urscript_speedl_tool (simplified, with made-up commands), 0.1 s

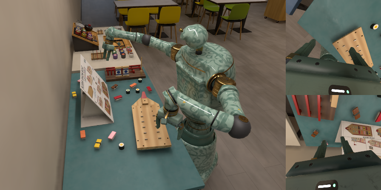R -291 739 1585, -25 95 -20, 59 -1 -81, 46. L 134 735 748, 0 100 0, -78 0 63, 110. Base. Camera 1713, 1 57 82, 100 -1 0

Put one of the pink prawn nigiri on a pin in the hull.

right: speedl(in_tool([0.137, -0.114, 0.168, 0.00, 0.00, 0.00]), a=5)
right: rq_move(148)
left: speedl(in_tool([0.000, 0.000, 0.000, 0.00, 0.00, 0.00]), a=5)
left: rq_move(0)
set_base([0.000, 0.000, 0.00])
